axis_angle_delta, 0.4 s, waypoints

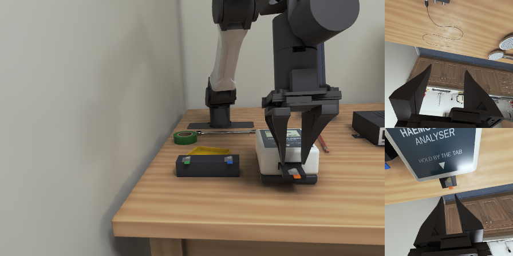R 504 -168 73, 30 1 -95, -1 100 0, 26. L 308 299 291, 48 -1 -88, 2 100 0, 75. Camera 936 -249 245, -95 -15 -27, -14 99 -6

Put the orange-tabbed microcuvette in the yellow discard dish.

right position: 0.2 0.7 -2.7; rotation: -0.36 0.92 0.15 2.6
